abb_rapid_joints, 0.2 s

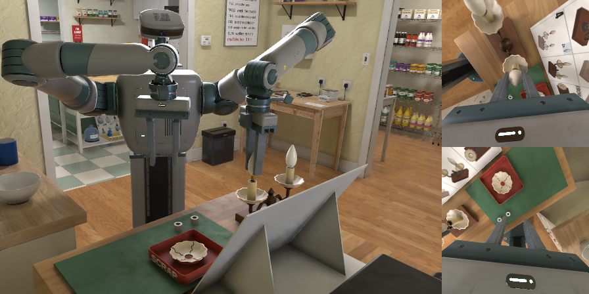R joints 114 19 -92 99 -68 92 -87, 550 -27 1129, 0 0 -100, -24 -97 0, 46. L joints -41 145 46 112 124 -68 155, 541 222 1093, 0 0 -100, 98 19 0, 34. Torso joints 686. Base. Camera 1479 -106 1473, -92 23 -31, 23 97 4
T_ROB_R: MoveAbsJ [113.5,19.5,-92.4,98.7,-67.5,92.2,-87.1], vmax, fine, tool0;
T_ROB_R: g_MoveTo 46.4;
T_ROB_L: MoveAbsJ [-41.2,145.0,45.8,111.5,123.9,-68.5,155.4], vmax, fine, tool0;
T_ROB_L: g_MoveTo 33.6;
Set_torso [685.7];
Set_base [0.0,0.0,0.0];

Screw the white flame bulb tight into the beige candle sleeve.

T_ROB_L: MoveAbsJ [-41.9,145.1,45.2,112.1,122.9,-67.1,155.9], vmax, fine, tool0;
T_ROB_L: g_MoveTo 30.7;
Set_base [0.1,0.0,0.0];
